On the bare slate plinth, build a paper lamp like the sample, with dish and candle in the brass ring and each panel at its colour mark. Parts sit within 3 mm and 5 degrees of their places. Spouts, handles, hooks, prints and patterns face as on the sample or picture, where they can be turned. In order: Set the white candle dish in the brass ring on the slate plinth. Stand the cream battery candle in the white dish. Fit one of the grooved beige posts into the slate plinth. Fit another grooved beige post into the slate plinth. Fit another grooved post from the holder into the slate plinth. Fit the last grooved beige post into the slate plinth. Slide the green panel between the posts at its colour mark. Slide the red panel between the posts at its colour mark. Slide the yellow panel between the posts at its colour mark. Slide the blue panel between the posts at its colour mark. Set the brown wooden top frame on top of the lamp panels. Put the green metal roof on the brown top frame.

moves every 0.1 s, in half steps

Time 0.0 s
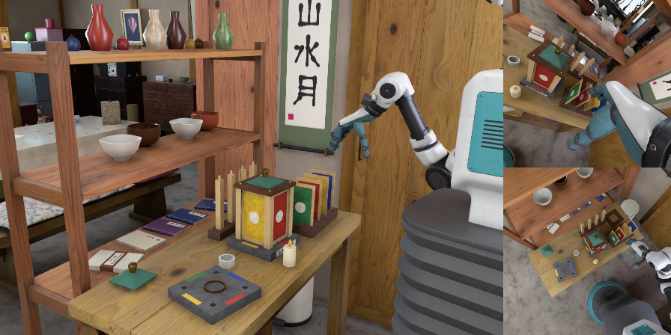C516 R575579578499600500426499567096t515488623i521606624m504606625r487607622l472604602e643591560

R499496497
Rm500498500
Ri498500500m500481499r500489501l500498501
Ri496500500m500456485r500458494l502476507
Ri495500500m502444462r502436467l506446496
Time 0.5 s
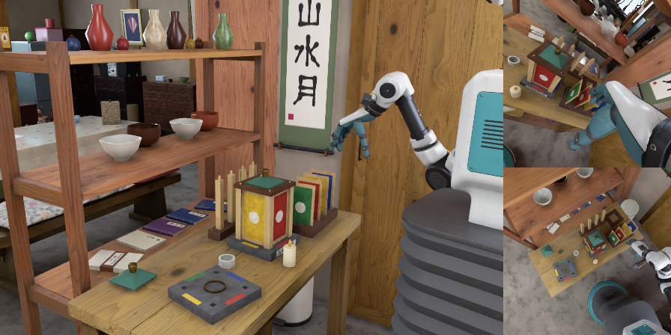C516 R575579578499600500426500567087t515488623i518605624m504575619r487580621l473591607e643591560

Ri496500500m502457456r503447447l507438468
Rm502480467r502474452l504460454
Rl502486464
Rm500498493l501500485
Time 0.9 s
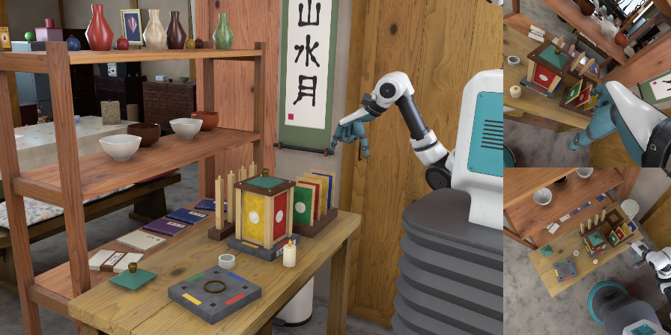C516 R575579578499600500426500567072t515488623i515605624m506544579r490539568l478539565e643591560

Rt500501501i500498501m500500495r500501497l501500493
R497500496495502502500t500512501i500484501
R494504495488506507500
R491508496475512515500t500514501
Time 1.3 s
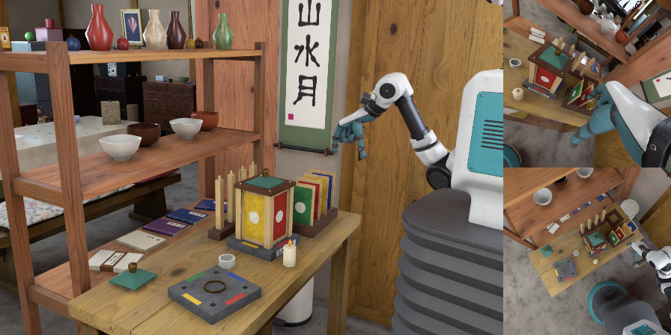C516 R574580578497600496427501568057t515495625i515592626m506544574r490540566l479539560e644591561

R487512494462518520500
R487512494452522522500t500500499i500499500
R486512493447526523500t500502501i500492501m500500499r500500499l500501499
R487508494444528524500t500501500i500500501m501500500r500500501l500501500
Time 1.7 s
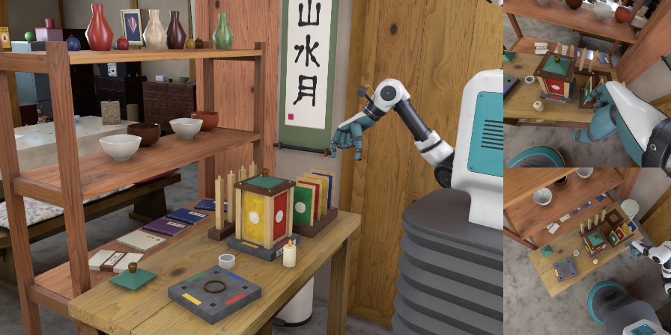C516 R571583576479591465438515577047t515503625i516585625m506544574r490540565l479539559e651590563

R488506492441530525500
R491502491441530523500m500500501r500500501
R491502491439530522500
R492500494440530520500
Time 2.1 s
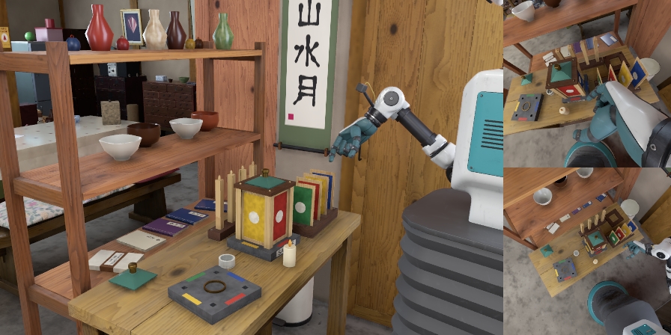C516 R568583574457566439450539577047t515504625i515589626m506544574r490540566l478540559e659590563

R494498495440530520500
R495496496438530519500
R495494496439528517500
R496492498437528516500
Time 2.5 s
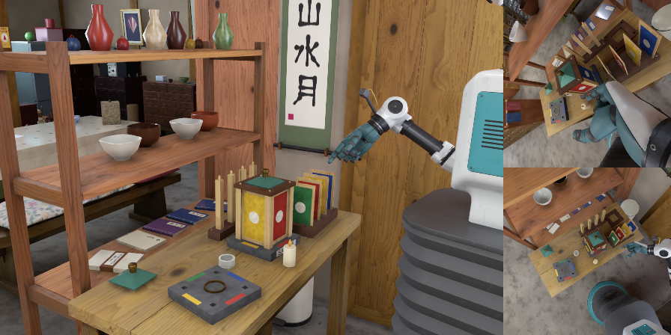C516 R566581573437531429458564565047t515504625i515589626m506544575r490540566l478540559e667591561

R498490499438528515500
R500490500438528515500
R500490500438526515500
R501490503437526516500
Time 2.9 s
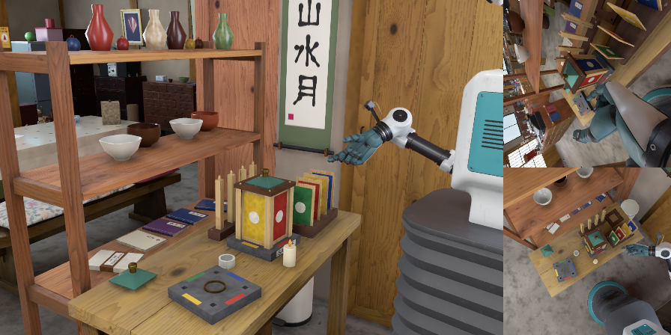C516 R566578574423495436461583540047t515504625i515589626m506544575r490540566l478540559e673592557

R501488503437526516500
R503488504438524515500
R504488506436524514500
R505488509435522516500
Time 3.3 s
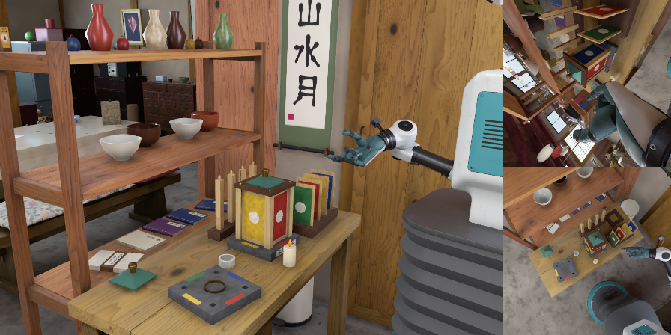C516 R566575576417467456458590513047t515504625i515589626m506544575r490540566l478540559e678595551

R506486510435522516500
R508486511435522516500
R510486511435520516500
R513486515434520517500
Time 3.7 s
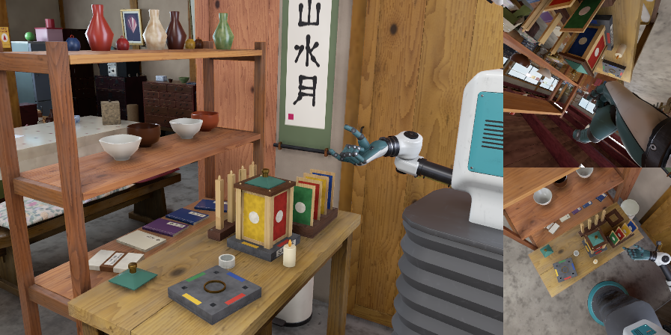C516 R568572581418444493447581477047t515504625i515589626m506544575r490540566l478540559e682598545

R513486515436518518500
R514486518436518518500
R516488518434518517500
R517488519436516518500
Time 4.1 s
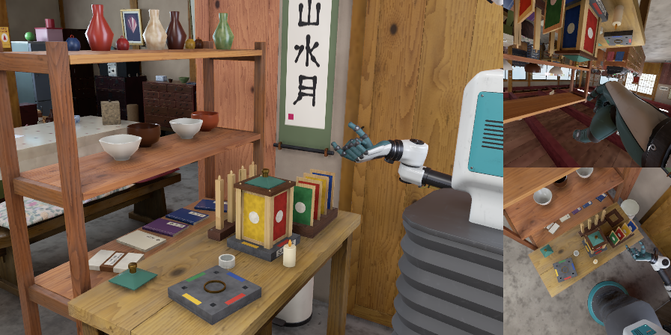C516 R572570586426440529434558452047t515504625i515589626m506544575r490540566l478540559e684601538

R519488520435516520500
R520488523434514522500
R520488523434514522500
R520490523436514523500
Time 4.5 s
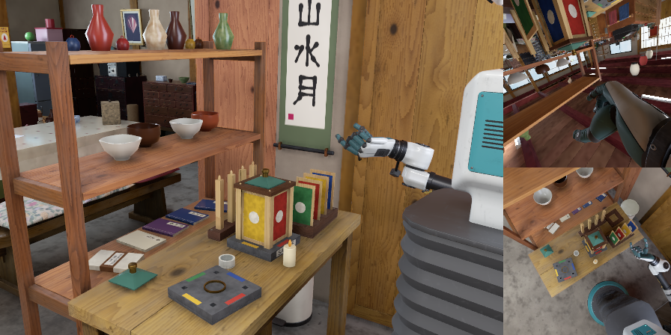C516 R577568593438451561423523441047t515504625i515589626m506544575r490540566l478540559e686603532

R520492523435514525500
R522492524435512525500
R519492525437512525500
R519494525437512525500
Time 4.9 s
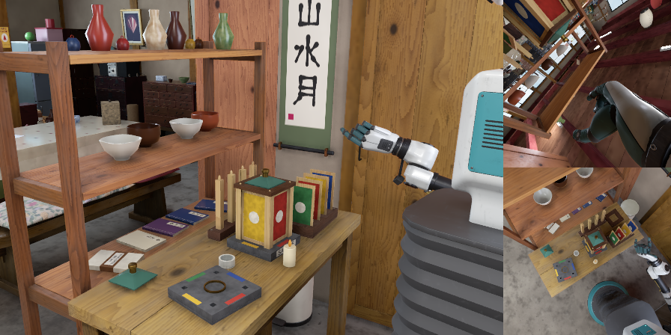C516 R582568599450473583418485445047t515504625i515589626m506544575r490540566l478540559e686605527

R517494524436512527500
R516496518442508524500
R509498513453506520500
R506500512462506515500
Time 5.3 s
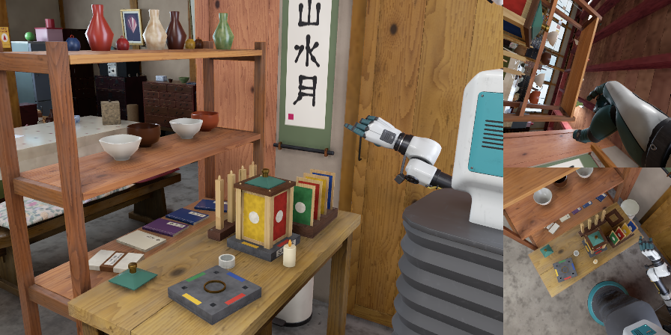C516 R586569603457499590420454461047t515504625i515589626m506544575r490540566l478540559e685606525

R502500510462506515500e489504499
R503500508453506520500e495500506
R503502508443506526500
R502504505438506528500
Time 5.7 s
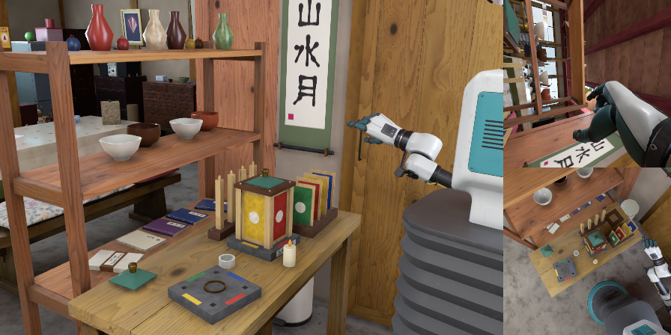C516 R587571605458524588427434483047t515504625i515589626m506544575r490540566l478540559e683606525

R498508504435506529500
R494508499436504527500
R492510498436504527500
R492510494437504525500
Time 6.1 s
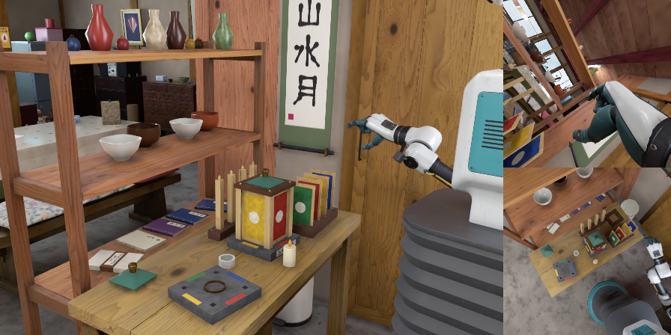C516 R587575605453551572441421518047t515504625i515589626m506544575r490540566l478540559e678608525

R490512493434506526500
R487512490434506526500
R485514486435506525500
R484514483436506523500
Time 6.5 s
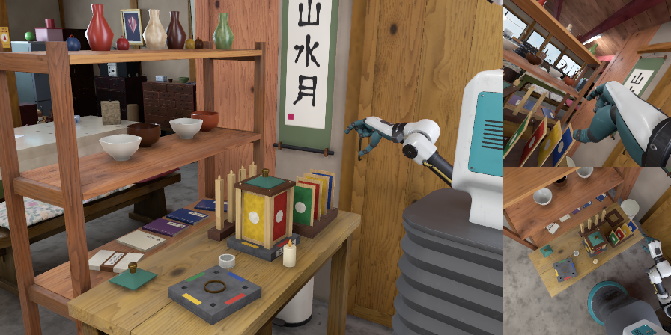C516 R584578602445569547456428554047t515504625i515589626m506544575r490540566l478540559e673609526

R483514481434506522500
R482514478433508519500
R479512474433508519500
R477512474434508517500
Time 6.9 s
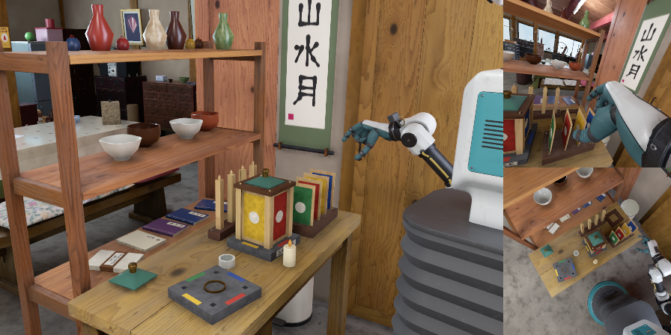C516 R580582596436575516468455583047t515504625i515589626m506544575r490540566l478540559e666610529

R476512471433510515500
R479510470437510512500
R481508471444510511500
R484506477456506508500
